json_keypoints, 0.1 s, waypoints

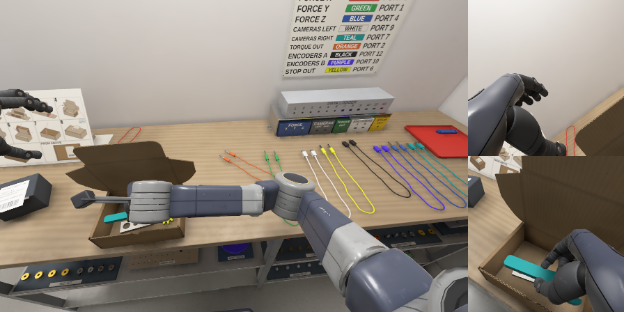R 391 249 1009, -10 45 -89, 98 20 -1, 7, tips 16 31 124, 15 62 126, 7 44 65, -10 42 58, -22 41 53. L 450 361 1246, 64 -11 -76, -75 13 -65, 80, tips 15 1 124, 21 -94 126, 4 -94 125, -13 -94 122, -27 -94 107. Base. Head -5 44. Camera 114 -5 1469, 71 -6 -70, -9 -100 0
{"right": {"points": [402.9, 196.0, 1115.8, 377.8, 246.8, 1009.1, 404.5, 252.2, 1008.9], "thumb": [15.6, 31.1, 123.7], "index": [15.3, 62.2, 125.5], "middle": [6.5, 44.5, 65.0], "ring": [-9.7, 42.1, 57.7], "little": [-21.7, 41.4, 52.7]}, "left": {"points": [373.4, 374.4, 1337.8, 412.2, 367.4, 1214.0, 487.1, 354.0, 1278.3], "thumb": [15.0, 0.7, 124.1], "index": [21.4, -93.8, 125.6], "middle": [4.2, -93.9, 125.1], "ring": [-12.9, -94.2, 121.9], "little": [-27.2, -94.1, 107.4]}, "base": [0.0, 0.0, 0.000], "head": [-0.088, 0.769]}

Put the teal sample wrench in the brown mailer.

{"right": {"points": [423.1, 202.7, 1085.8, 402.4, 254.7, 979.2, 422.0, 258.5, 979.1], "thumb": [15.7, 36.9, 122.0], "index": [15.8, 55.6, 123.7], "middle": [6.5, 44.6, 65.3], "ring": [-9.8, 43.2, 56.9], "little": [-21.4, 41.5, 52.9]}, "left": {"points": [373.9, 374.2, 1338.7, 412.2, 367.4, 1214.7, 487.4, 353.5, 1278.9], "thumb": [15.1, 1.0, 124.1], "index": [21.4, -94.0, 125.6], "middle": [4.2, -94.1, 125.1], "ring": [-12.9, -94.4, 121.9], "little": [-27.6, -96.2, 107.2]}, "base": [0.0, 0.6, 0.000], "head": [-0.090, 0.769]}
